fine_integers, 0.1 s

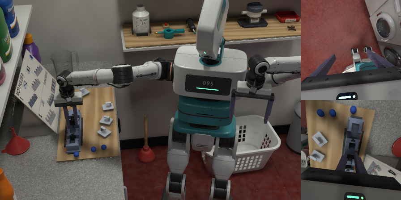R 260 -634 79, 0 0 -100, 32 -95 0, 27. L 325 181 282, 0 0 -100, 0 -100 0, 128. Base. Camera 1597 22 1312, -78 -15 -61, -19 98 -1
26002,-63389,7851,31001,5060,38,2680,32549,18070,28192,31408,15,5,12800,0,0,0

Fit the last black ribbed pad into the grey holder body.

26019,-63488,7552,31001,5061,38,0,32548,18061,28184,31411,13,4,12800,-2,-2,-3
